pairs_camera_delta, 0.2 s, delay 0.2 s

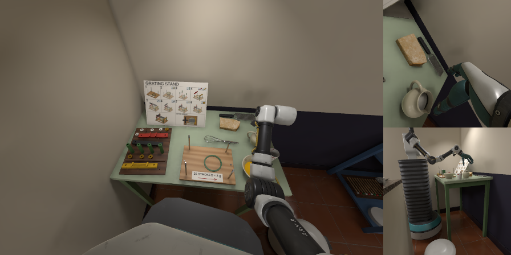R 396 -32 723, 33 49 80, -14 -82 56, 96, tips 15 -12 123, 21 106 124, 4 106 125, -13 107 122, -28 104 102. Base. Head 14 49. Camera 1549, 0 -66 -75

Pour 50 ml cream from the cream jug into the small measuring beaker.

position x=-1 y=+0 z=-1 thumb thumb_x=+0 thumb_y=+0 thumb_z=+0 index index_x=+0 index_y=+0 index_z=+0 | base forward=-26 left=+51 turn_left=-4.0
